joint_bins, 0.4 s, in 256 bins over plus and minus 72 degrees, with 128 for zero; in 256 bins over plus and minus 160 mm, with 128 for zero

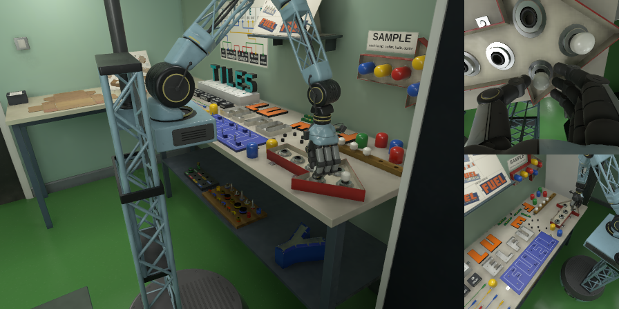R joints -6 42 -36 126 55 29 22, 522 -220 81, 0 -1 -100, -11 -99 1, 41, tips 0 -33 176, 30 31 178, 0 31 179, -30 31 178. Torso joints 700. Camera -162 -1074 630, 34 84 -42, 92 -39 -4

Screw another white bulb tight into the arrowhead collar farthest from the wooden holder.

143 123 146 127 105 120 69 70 128 128 128 128 128 128 128 128 128 128 128 128 128
